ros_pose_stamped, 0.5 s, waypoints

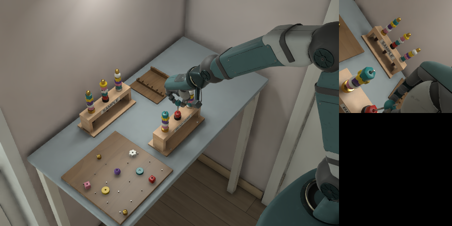R 570 62 148, 5 -16 -99, 95 33 0, 5, tips 15 33 124, 15 62 126, 7 44 68. Base. Camera -91 673 1090, 51 -44 -74, -64 -76 2
pose: {position: {x: 0.5701, y: 0.0617, z: 0.1477}, orientation: {x: 0.578, y: 0.811, z: -0.050, w: 0.069}}
gripper: {position: 0.0053}
thumb: {thumb_x: 0.0151, thumb_y: 0.0327, thumb_z: 0.1244}
index: {index_x: 0.0155, index_y: 0.0622, index_z: 0.1258}
middle: {middle_x: 0.0066, middle_y: 0.0438, middle_z: 0.0684}
base: {forward: 0.0000, left: 0.0000, turn_left: 0.000}

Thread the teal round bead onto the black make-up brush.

pose: {position: {x: 0.5705, y: 0.0595, z: 0.1350}, orientation: {x: 0.694, y: 0.720, z: 0.013, w: -0.012}}
gripper: {position: 0.0000}
thumb: {thumb_x: 0.0151, thumb_y: 0.0389, thumb_z: 0.1237}
index: {index_x: 0.0163, index_y: 0.0563, index_z: 0.1244}
middle: {middle_x: 0.0065, middle_y: 0.0438, middle_z: 0.0690}
base: {forward: -0.0003, left: 0.0000, turn_left: 0.000}
